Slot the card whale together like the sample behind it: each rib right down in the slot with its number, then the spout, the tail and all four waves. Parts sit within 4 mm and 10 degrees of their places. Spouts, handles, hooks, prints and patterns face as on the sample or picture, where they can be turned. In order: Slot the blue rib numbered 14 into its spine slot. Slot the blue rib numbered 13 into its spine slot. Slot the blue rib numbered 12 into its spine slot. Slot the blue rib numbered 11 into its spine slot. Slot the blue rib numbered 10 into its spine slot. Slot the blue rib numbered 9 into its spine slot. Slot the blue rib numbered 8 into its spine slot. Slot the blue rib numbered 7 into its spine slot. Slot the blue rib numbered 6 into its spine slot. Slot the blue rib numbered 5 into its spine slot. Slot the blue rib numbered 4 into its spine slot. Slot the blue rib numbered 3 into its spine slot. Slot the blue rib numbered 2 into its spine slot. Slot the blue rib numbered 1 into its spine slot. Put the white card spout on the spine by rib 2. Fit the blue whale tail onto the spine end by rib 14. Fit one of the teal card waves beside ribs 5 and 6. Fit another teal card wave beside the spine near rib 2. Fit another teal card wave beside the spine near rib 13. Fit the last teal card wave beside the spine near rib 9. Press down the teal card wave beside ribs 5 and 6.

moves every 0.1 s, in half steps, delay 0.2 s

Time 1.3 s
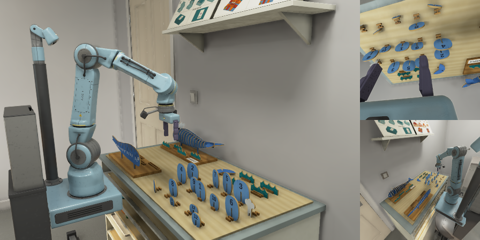C511 R485568543500600501450499587072e411486551

hold
R500488500500504500500
R501468498500508500492
R502462494500518500500
R504470487500528500489
R508482481500534500500
R508494480500538500487
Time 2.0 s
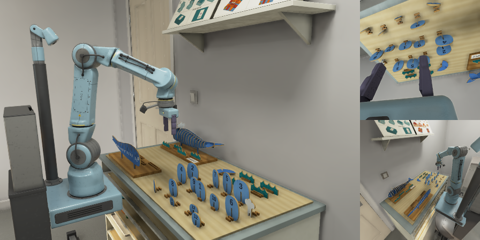C511 R486562543500600501459499591062e409486551

R509504478500538500500
R507508477500538500488
R508512475500538500500
R508518475500538500491
R509524478500536500500
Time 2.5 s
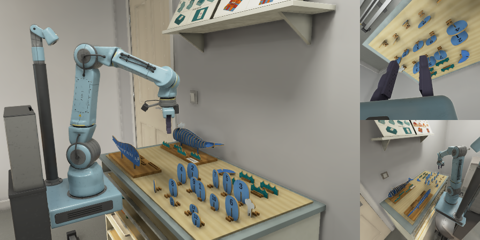C511 R488561537500600501494499600036e411486550

R507530477498536499495
R508538475498538499500
R507546477500538500500
R509560478500536500500
R509570478500536500500
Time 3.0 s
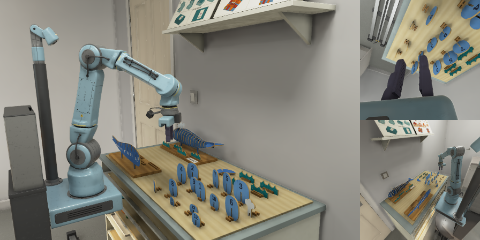C511 R490570530500600500530500595025e417487548

R507576477500536500500
R507580477501536498500
R507584477499538498500
R507586477498538499500
R506584479500536500500
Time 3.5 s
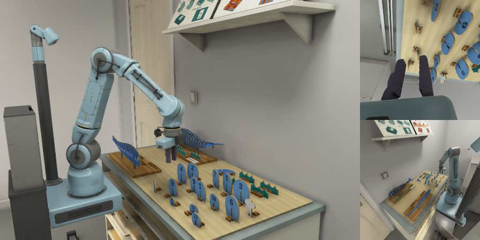C511 R492590524500600501561499579025e429491546

R506586479500536500500
R505580483500532500500
R503562490500524500500
R500540494498514499500
R501516498
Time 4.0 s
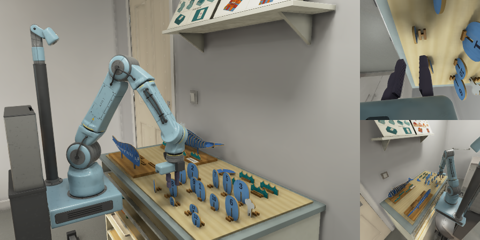C511 R494613519500600500583500555025e447499543

R499502502500502500500
hold
hold
R499512502
R497534503
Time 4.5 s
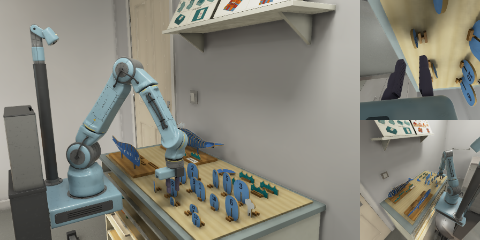C511 R494616518500600500586500551025e451501542

R495548503
R494550500
R495538496
R497520497
R498506499
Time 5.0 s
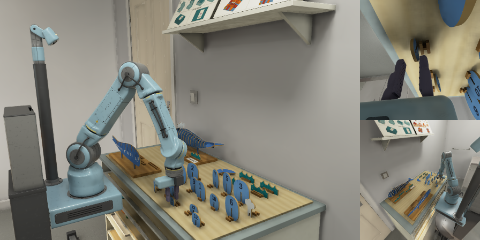C511 R493626519500600500586500551025e456505540

hold
hold
R500500500500500500475
hold
hold
hold
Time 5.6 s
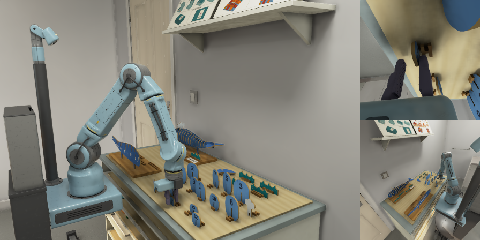C511 R493628518500600500586500551025e458507539

hold
hold
R500494500
R500474500
R499454502
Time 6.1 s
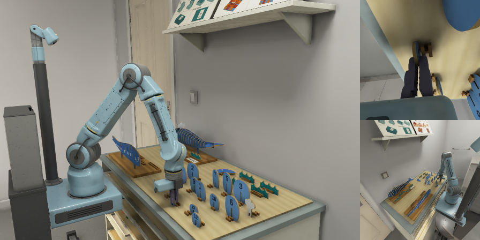C511 R493628518500600500586500551004e458507539

R499434502500498500500
R496424507500494500500
R485422529500482500500
R473430554500474500500
R460450576500474500500
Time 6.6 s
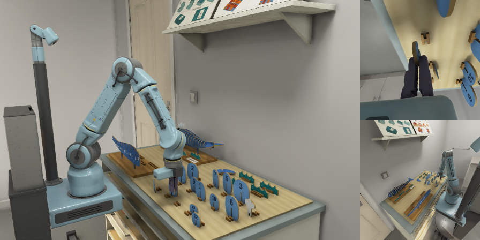C511 R492614519500600500585500553004e448500543

R454466588500474500500
R452476594502476501500
R452482594502476501500
R450484594500476500500
R450482595500478500500
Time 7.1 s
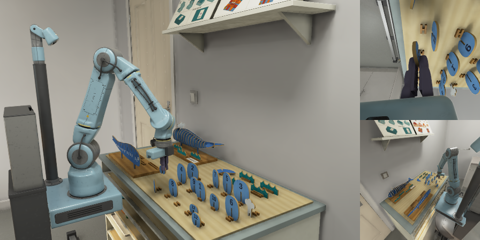C511 R482601539500600500569500572004e428490552

R452482594502478501500
R452482594502476501500
R450484594501476502500
R450484594501478502500
R452484594500478500500
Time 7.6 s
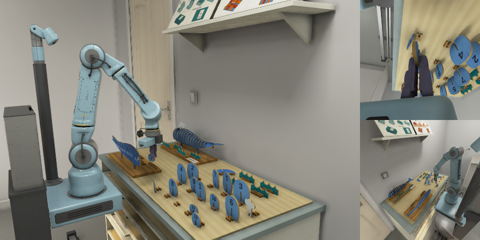C511 R468596565501600500552500586004e412486556

R452486594500476500500
R452486596502476501500
R452486594502476501500
R450488595502476501500
R452490594502476501500
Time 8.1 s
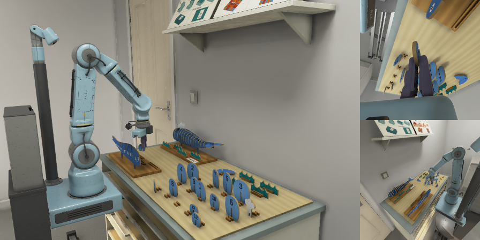C511 R453592593501600500529500596004e404486558

R452490596502476501500
R449490597499476502500
R449490597499476502500
R450492595502476501500
R448492595502476501500
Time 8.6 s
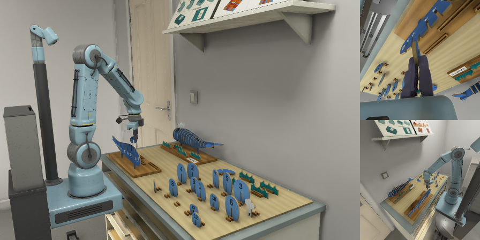C511 R440589616500600499509500600004e406486564

R450492594500476500500e529514549
R452494596500476500500
R452494594502476501500
R448494595502474501500
R450494594500474500500
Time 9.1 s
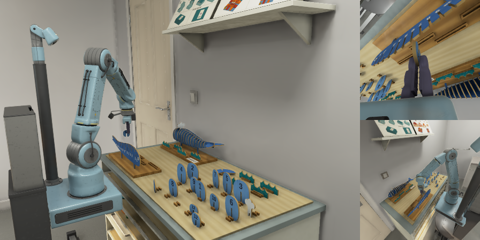C511 R426587642500600499486501599004e413490577

R450498594500476500500
R451504592500476500500
R455522585500474500500
R462540570502476501500
R476552545502484501500
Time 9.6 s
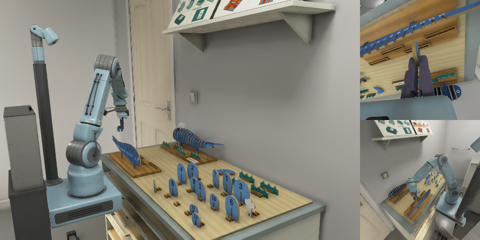C511 R412586668500600499463501593004e417498597

R490550520502490501500
R498528506
R500508500
hold
hold
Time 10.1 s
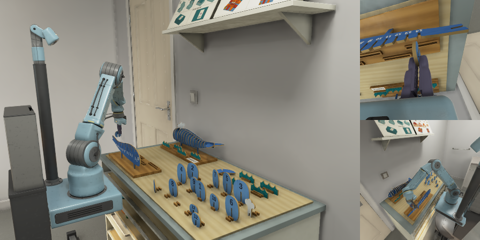C511 R407596679500600500451500587004e418505609

R498506499
R494512500
R489516501499500498500
R489514501
R494516500
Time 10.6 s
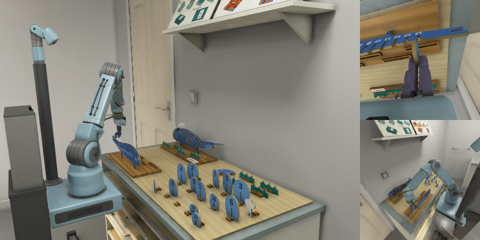C511 R406598679500600500451500587004e418506610

R500518500
R500522500
R500526500
R501526498
R501524498
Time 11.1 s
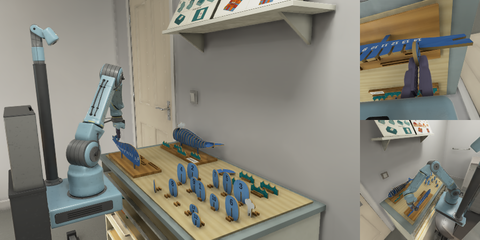C511 R404603679501600500451501587004e417508612

R501524498
R500526500
R500524500
R500516500e510510507
R500512500e511508505
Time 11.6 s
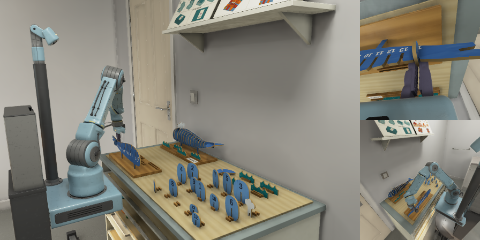C511 R405610679501600499451501587004e418510615

Re505506506
hold
hold
R500506500500500500507
R500502500500500500510
R500500500
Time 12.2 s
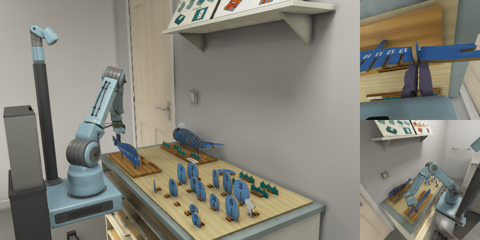C511 R405610679501600500451501587004e419511616

hold
hold
hold
R499496502
R499490504
R499472504
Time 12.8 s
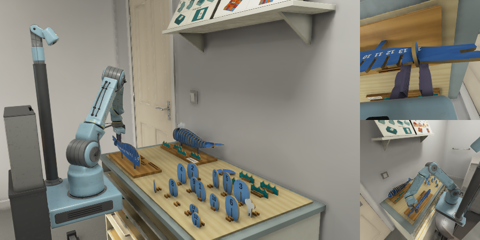C511 R404610679501600500451501587016e419511616

R500454500
R504436493500506500500
R512426483500514500500
R529442452500520500500
R547468422499522502503
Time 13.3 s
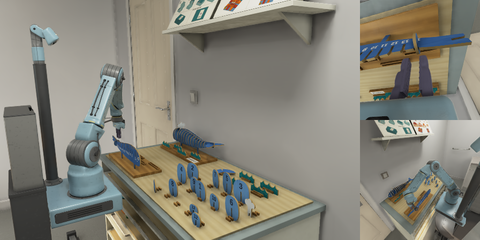C511 R405600679501600500452501588016e418507611

R558490407499522502503
R558500407500520500500
R557504409500518500500
R558506407500518500500
R558506405500516500500
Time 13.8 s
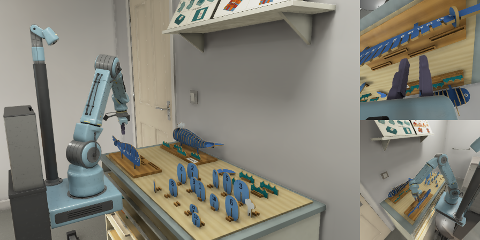C511 R417592659500600500470500596019e417496592

R558506405498516499500
R558506405498518499500
R557506409500518500503
R558506405500518500500
R558506405498518499500
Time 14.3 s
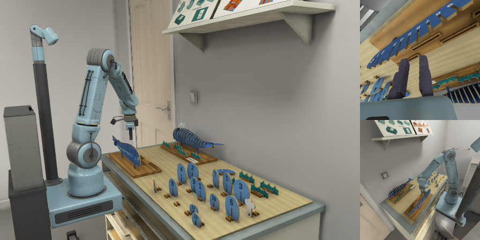C511 R433594633500600500487500599019e415489575

R558506407498518499500
R558508405500518500500
R558508405500518500500
R557508409498518499500
R558510405498518499500
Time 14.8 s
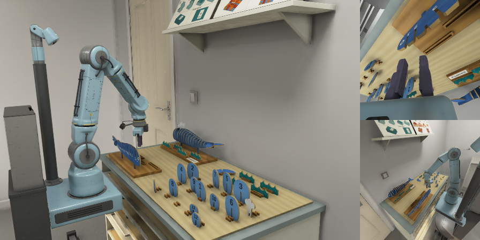C511 R449596607500600500504500600022e412487564

R558510407499518498500
R558510407498518499500
R558510405500518500500
R558510405500518500500
R558510407498518499503
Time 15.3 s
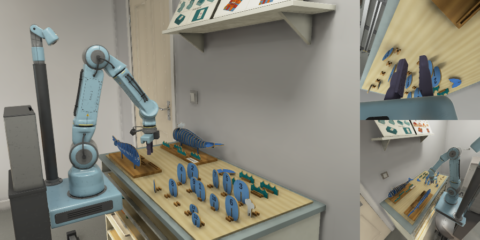C511 R465599582500600500521500598022e416487559

R557512409498518499503
R558512405498520499500
R557512404498520499500
R558512407500518500500
R558514407500518500500e552522461
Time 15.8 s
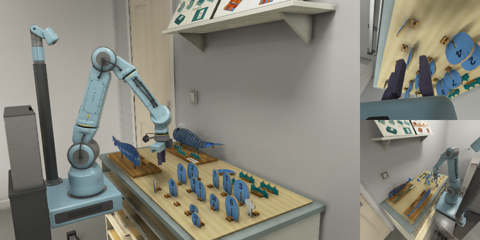C511 R481602556500600500538500592025e427490554

R557514404498520499500e552524460
R556512406499518498500
R558512407501518498500
R555514408500518500500
R555516410498520499500
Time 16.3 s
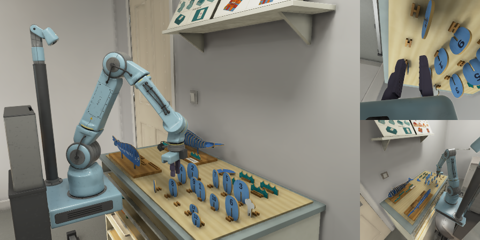C511 R497605530500600500554500584025e442496544

R554522412498520499500
R549530421500518500500
R534540444500516500500
R519542466498512499500
R507526490499506498500
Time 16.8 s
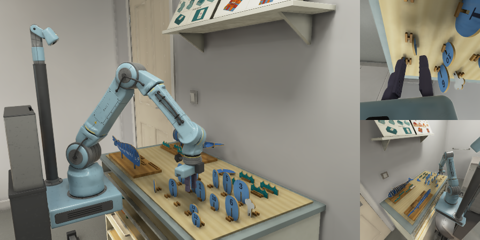C511 R512610506500600500568500573025e456507533

hold
hold
R500500500500500500500
R500504500
R499520498
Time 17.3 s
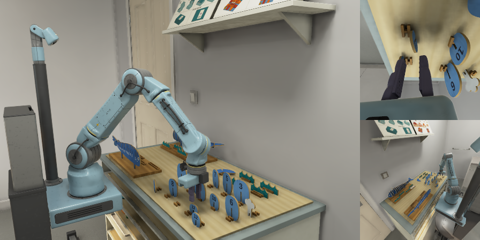C511 R515616501501600500572500569025e461511530

R499538496
R498548493
R495544494500502500500
R495528496
R496512499
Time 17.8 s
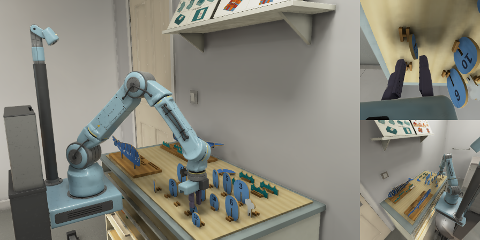C511 R515623501501600500572500569025e464515528

hold
R500500500
R501500498500500500475
hold
R500500500
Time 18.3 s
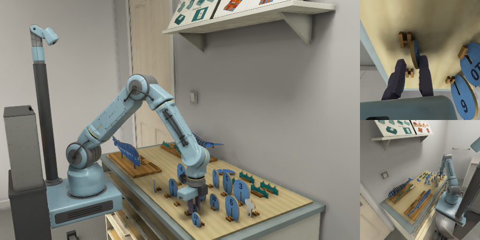C511 R514627500501600500573500569025e466517527

hold
hold
hold
R500496500
R500478500
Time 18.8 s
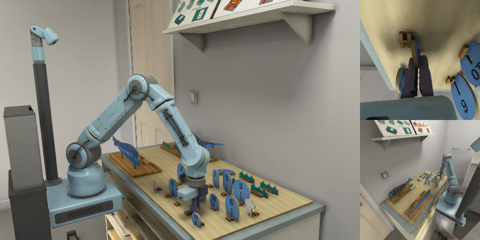C511 R514627500501600500573500569004e466517527

R499454502500498500500
R495432511500492500500
R489420524500486500500
R471430548502480501500
R457446573502478501500
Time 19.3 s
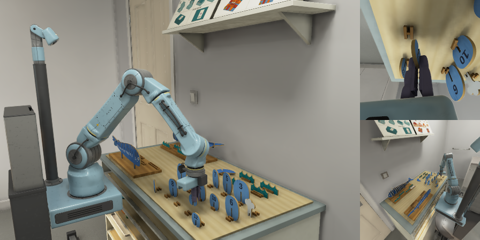C511 R513616501501600500570500571004e461512529

R448464587500480500500
R447476592500480500500
R445482592499482502500
R445480592499482502500
R447480590502482501500
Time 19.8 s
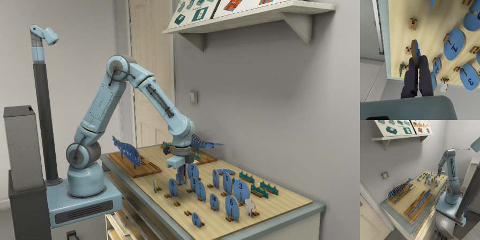C511 R500604523501600500555499584004e445499540

R445482592502482501500
R445482592502482501500
R444480594500482500500
R447482592499484502500
R446484594501484502500
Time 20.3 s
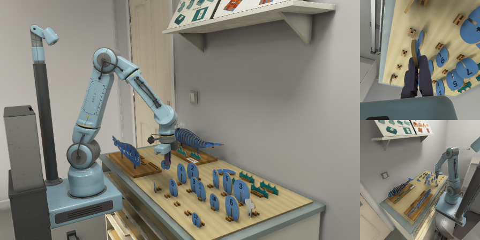C511 R484599548501600500540499592004e429491550

R447484592502482501500
R444482594502480501500
R443484596500482500500
R444486594500482500500
R445488592502482501500
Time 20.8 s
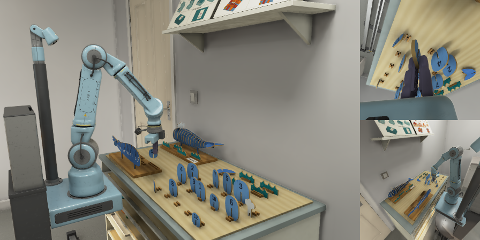C511 R469594573500600500524500597004e415487556

R444488594501482502500
R443488596501482502500
R446488594502480501500
R445488596500480500500
R443490596500482500500
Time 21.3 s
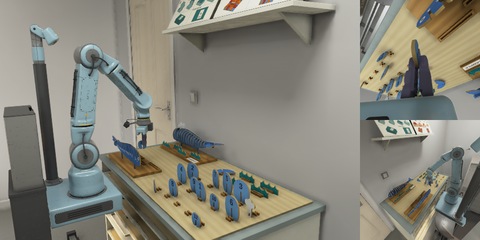C511 R452591601500600500504500600004e407486560

R443492596502482501500
R444492594501480502500
R443492598499480502500
R444494594500482500500e531512541
R444494594502482501500e532514547
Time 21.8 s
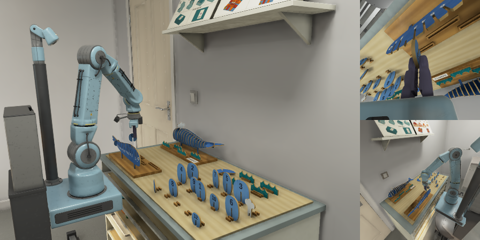C511 R438588624500600499488501599004e409487566

R447494592502482501500
R444496594500480500500
R445496592500480500500
R445496592500480500500
R445502592500480500500
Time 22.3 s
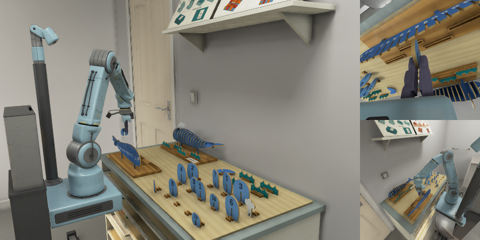C511 R422586650500600499470501595004e416491581

R449520585502482501500
R457538571502482501500
R471550546500484500500
R487552521500490500500
R496534507
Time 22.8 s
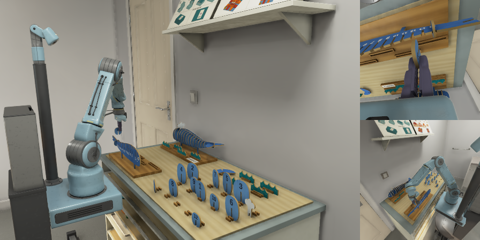C511 R408593673500600499453501588004e419502604

hold
hold
hold
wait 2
R501506498
R503514497
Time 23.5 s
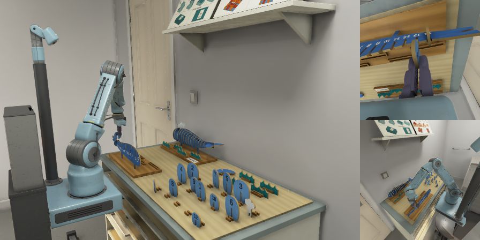C511 R407597674500600499451501587004e420504606

R503518497
R501520498
R498526499e511512512
R500530500
R502530501
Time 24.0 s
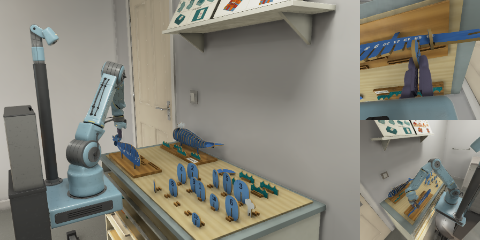C511 R408602673500600499451501587004e420505607

R500526500
R500528500
R500528500
R500526500
R500520500
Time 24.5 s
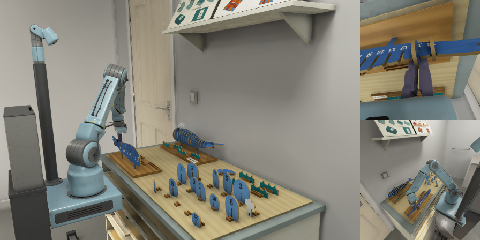C511 R408609673500600499451501587004e422508611

R501512498
hold
hold
R500506500500500500507
R500502500500500500510
R500500500
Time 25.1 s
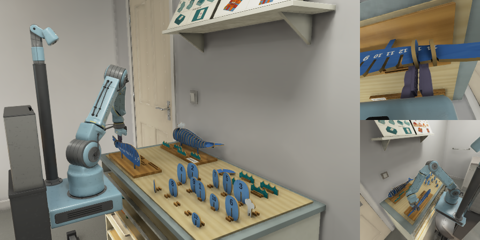C511 R408611673500600499451500587004e423509612

hold
hold
R500498500
R499496502
R497490503
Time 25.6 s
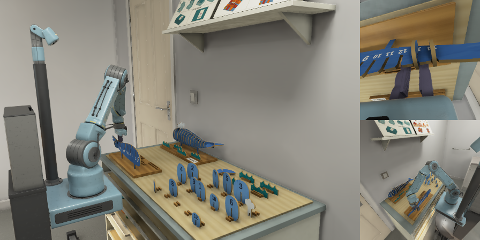C511 R408611673500600499451500587016e423509612

R498472501
R500452500
R503432497500504500500
R508424488500512500500
R526442456500520500500
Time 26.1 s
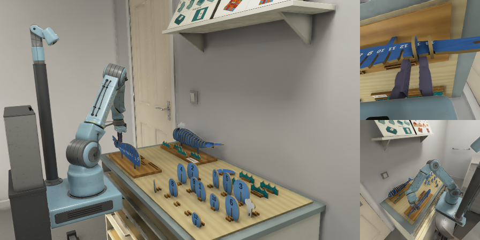C511 R407605674500600499451500587016e422507610

R546462426500526500500
R555482408500524500503
R557498404500522500500
R556506406500520500500
R558506405499518502500
